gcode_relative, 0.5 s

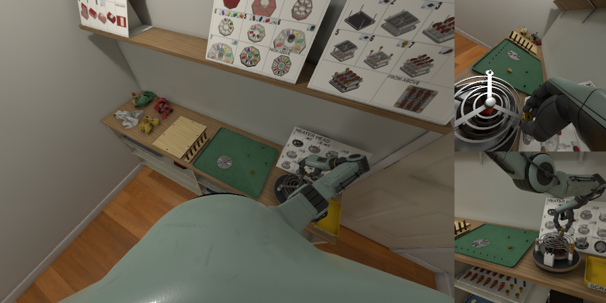R 446 -496 1013, 0 0 -100, 77 64 0, 17, tips 20 37 148, 31 71 150, 8 73 149, -13 51 67. Base. Camera 101 -7 1807, 56 -5 -83, -10 -100 0

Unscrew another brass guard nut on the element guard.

G91 G1 X0.2 Y-0.7 Z0.4 A0.1 B-0.1 C-12.7 S19.7
M100 (thumb) 1.6 -14.7 4.4
M100 (index) 1.4 8.9 2.3
M100 (middle) 0.2 6.1 2.1
M100 (ring) 0.0 -1.8 -0.1
